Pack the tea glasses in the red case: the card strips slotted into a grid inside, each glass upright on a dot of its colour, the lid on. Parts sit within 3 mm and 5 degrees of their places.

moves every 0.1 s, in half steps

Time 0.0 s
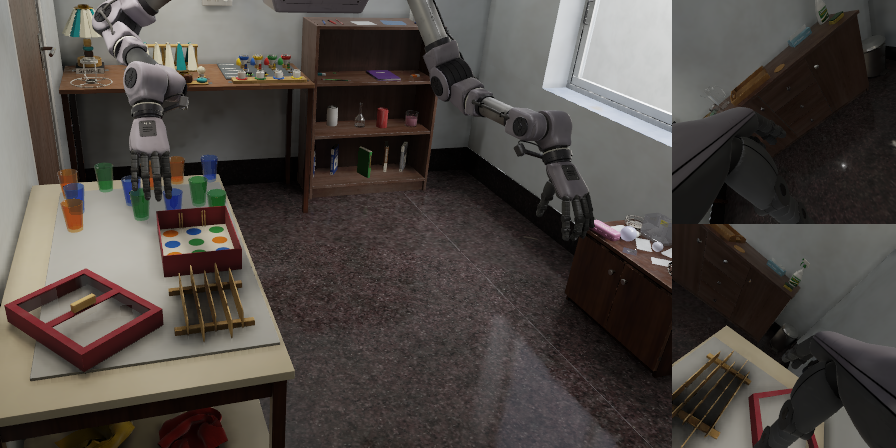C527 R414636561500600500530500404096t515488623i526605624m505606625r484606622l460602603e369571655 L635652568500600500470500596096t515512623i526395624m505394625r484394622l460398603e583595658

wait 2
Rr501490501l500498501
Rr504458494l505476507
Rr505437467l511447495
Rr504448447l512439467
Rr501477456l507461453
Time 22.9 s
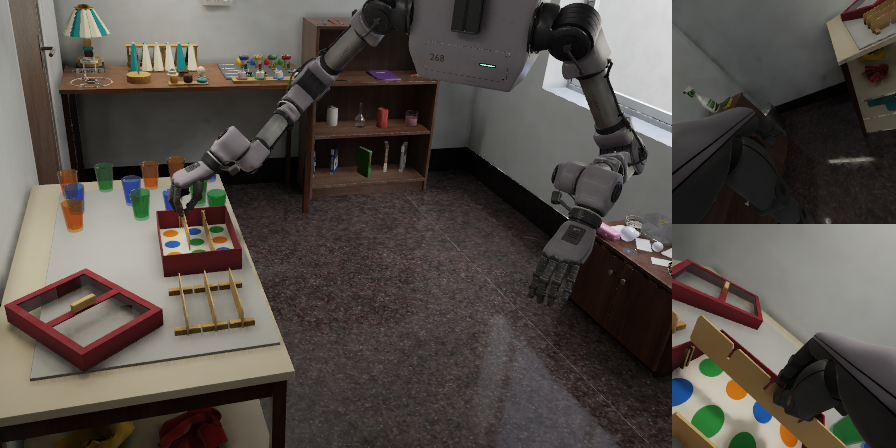C527 R411685626484598489411481458000t515542623i521554625m505552625r488543555l472541551e491612697 L620665522500600500569500572096t515512623i526395624m505394625r484394622l460398603e683624606

R499506502502500501500
R500508500504498501500
R501510498506498502500
R501510498506500502500
R501510498
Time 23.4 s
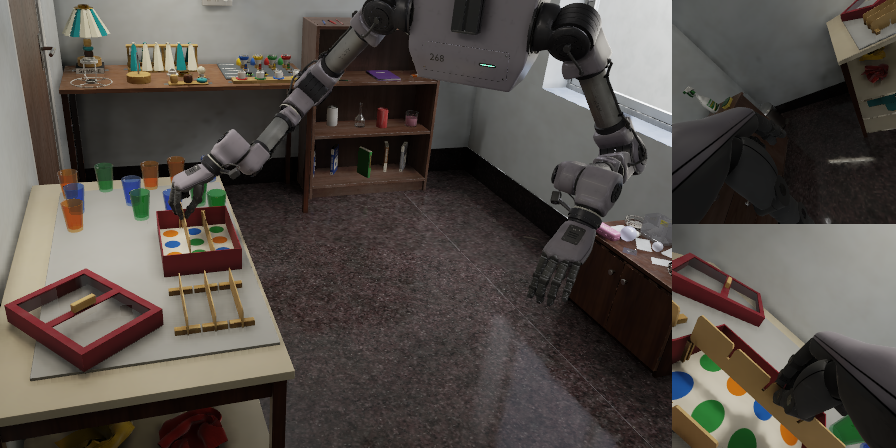C527 R411687626483598492412481457000t515542623i521554625m505552625r488543555l472541551e493614696 L620665522500600500569500572096t515512623i526395624m505394625r484394622l460398603e683624606

hold
R500502500502500501500
hold
hold
R500508500
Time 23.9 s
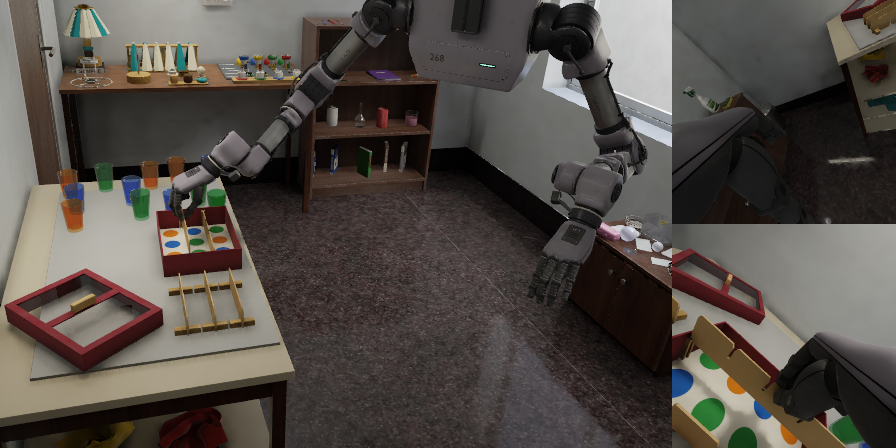C527 R411688626482598493412481457000t515542623i521554625m505552625r488543555l472541551e493615695 L620665522500600500569500572096t515512623i526395624m505394625r484394622l460398603e683624606

R500518500t505532482i498480490m500483489
R500526500
R499530502
R500530500
R499530502
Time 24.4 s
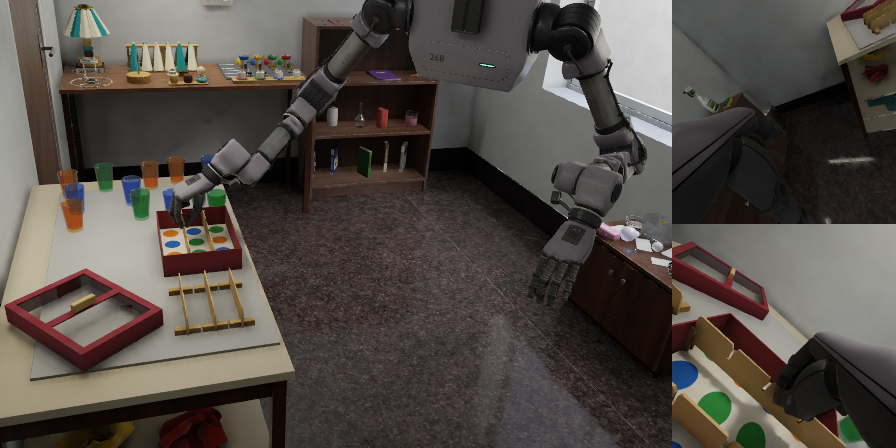C527 R411694625482598493412481457000t515542623i521554625m505552624r488543555l472541551e496619690 L620665522500600500569500572096t515512623i526395624m505394625r484394622l460398603e683624606

R500526500
R500522500
R501512498
hold
R500500500
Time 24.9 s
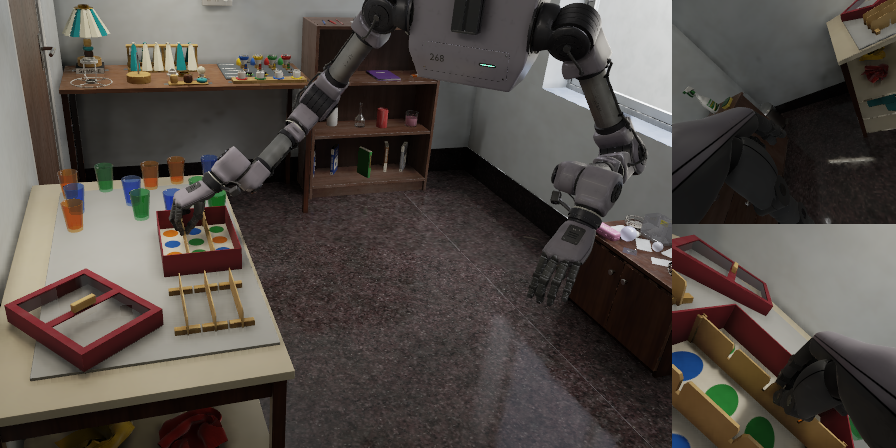C527 R411699625482598493412481457000t515542623i521554625m505552624r488543555l472541551e497622687 L620665522500600500569500572096t515512623i526395624m505394625r484394622l460398603e683624606

hold
Rt504525488i499485493m500487493
R500500500t501509497i500495498m500495498
R500502500t500499500i500501500m500501500
hold
Ri500501500
Rt500500499m500501500
R500498500t500498500i500503500m500503500
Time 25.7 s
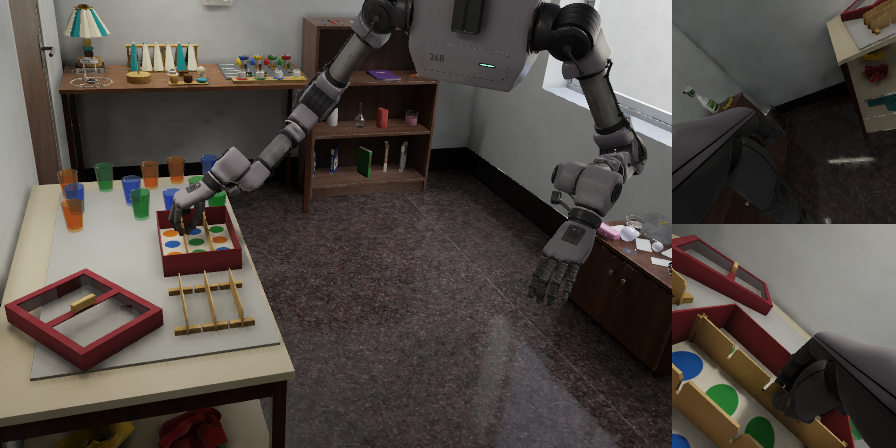C527 R411699625482598493412481457002t515539623i521557625m505554625r488543555l472541551e497622687 L620665522500600500569500572096t515512623i526395624m505394625r484394622l460398603e683624606

R500486500t500493500i501507500m500508500r500499503l500499502
R501470498t500491501i501507500m500508500r500499505l501498505
R502446494t500494501i500504500m500505500r500499505l501497506
R510430482r500499506l500498506
R531444452501500496500i500499500r500499505
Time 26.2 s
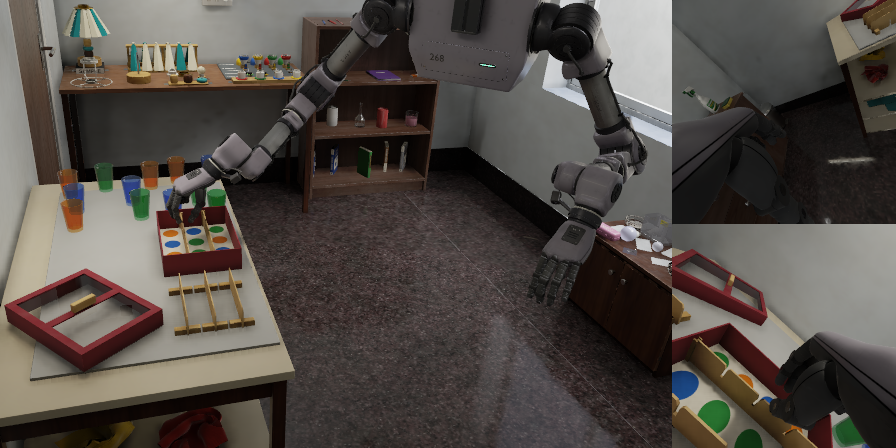C527 R412687623482598493412481457017t515531624i522563625m505562625r489541562l473537558e494617693 L620665522500600500569500572096t515512623i526395624m505394625r484394622l460398603e683624606

R550472422r500499505
R563492403501500496500l500500501
R563500403503500497500
R561500402502500494500
R561500401502500494500
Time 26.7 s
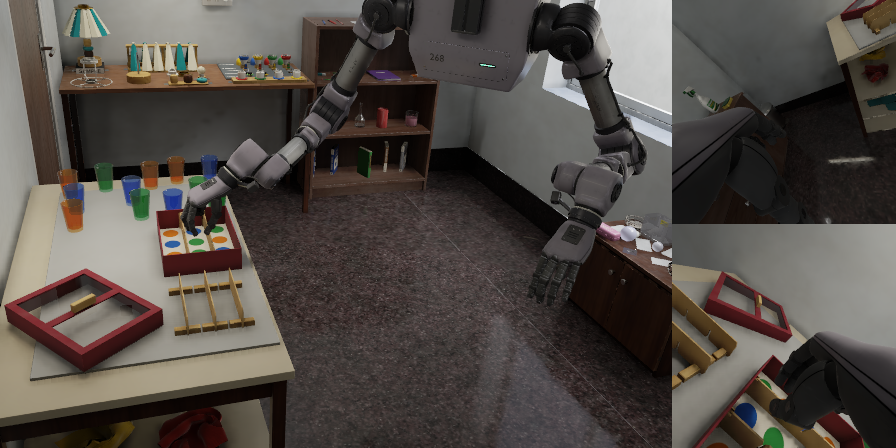C527 R428685599486599495411486457016t515531624i522562625m505562625r489540566l473537559e504629679 L620665522500600500569500572096t515512623i526395624m505394625r484394622l460398603e683624606

R561500402
R563500403501500496500
R561500407502500494500
R560500404502500494500
R561502401501500496500
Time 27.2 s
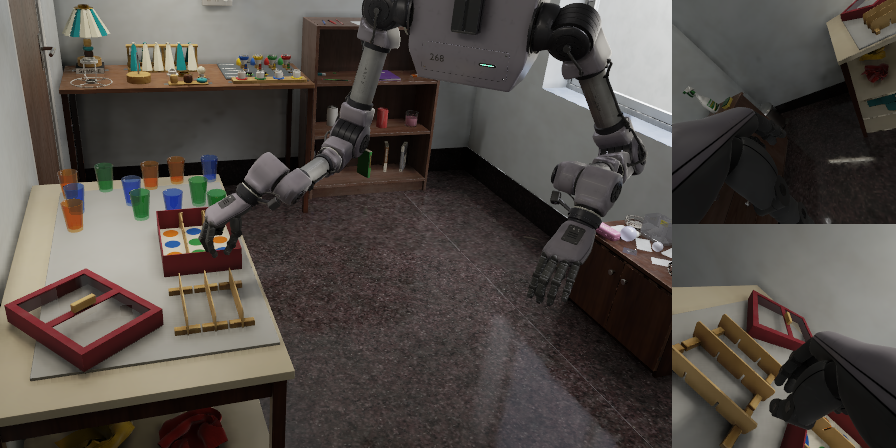C527 R444685574490599496411490457016t515531624i522562625m505562625r489540566l473537559e519637654 L620665522500600500569500572096t515512623i526395624m505394625r484394622l460398603e683624606

R560504406501500496500
R552518421501500496500
R540534438501498496500
R522540465
R506532489500500500500
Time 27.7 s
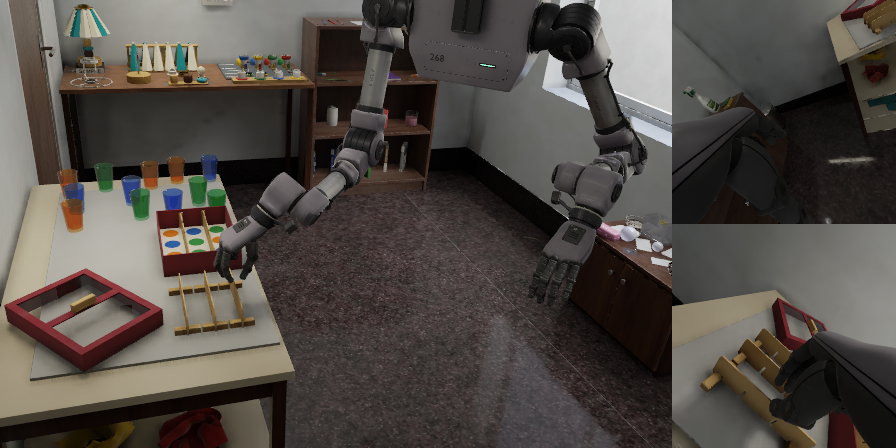C527 R454692558492600498411492456016t515531624i522562625m505562625r489540566l473537559e527636636 L620665522500600500569500572096t515512623i526395624m505394625r484394622l460398603e683624606

R499520502
hold
hold
R500500500
R500502500t500502500i500499500m500499500
R500508500t500505500i500496500m500496500
